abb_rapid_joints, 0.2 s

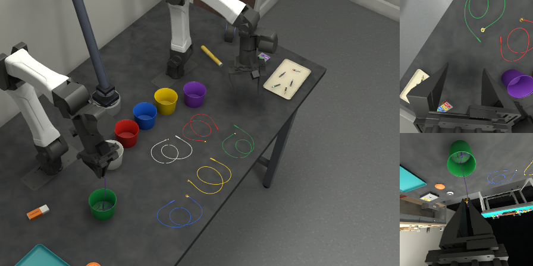R joints 1 -30 117 60 94 5, 285 -305 176, 54 -6 -84, 10 99 -1, 9. L joints -14 -8 117 60 81 113, 365 308 115, 22 -11 -97, -79 -60 -11, 75. Camera 981 -938 1457, -35 56 -76, 78 62 10
T_ROB_R: MoveAbsJ [1.0,-29.8,117.1,60.3,94.2,5.4], vmax, fine, tool0;
T_ROB_R: g_MoveTo 9.2;
T_ROB_L: MoveAbsJ [-14.1,-7.7,116.6,60.2,80.8,113.4], vmax, fine, tool0;
T_ROB_L: g_MoveTo 75.0;

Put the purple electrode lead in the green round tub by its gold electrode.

T_ROB_R: MoveAbsJ [0.8,-28.8,123.7,55.4,94.1,5.7], vmax, fine, tool0;
T_ROB_R: g_MoveTo 8.1;
